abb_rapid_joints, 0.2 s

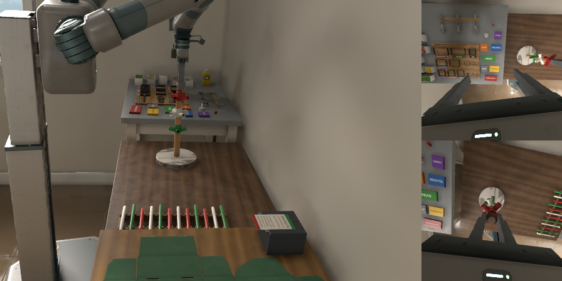R joints 116 -6 -115 97 115 -61 99, 491 141 359, 1 0 -100, -14 -99 0, 30. L joints 140 64 -125 96 111 -99 27, 534 491 550, 0 0 -100, 0 -100 0, 128. Torso joints 801. Base. Camera 82 -1501 803, 30 87 -38, 95 -30 8
T_ROB_R: MoveAbsJ [115.8,-5.9,-115.2,97.0,114.7,-61.5,98.8], vmax, fine, tool0;
T_ROB_R: g_MoveTo 30.5;
T_ROB_L: MoveAbsJ [139.9,63.9,-124.7,96.1,111.1,-99.2,27.4], vmax, fine, tool0;
T_ROB_L: g_MoveTo 128.0;
Set_torso [800.5];
Set_base [0.0,0.0,0.0];

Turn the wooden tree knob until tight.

T_ROB_R: MoveAbsJ [120.0,-8.2,-120.0,97.1,120.4,-56.5,131.3], vmax, fine, tool0;
T_ROB_R: g_MoveTo 0.0;
T_ROB_L: MoveAbsJ [140.0,63.9,-124.6,96.0,111.1,-99.3,27.4], vmax, fine, tool0;
Set_base [-0.1,0.1,0.0];
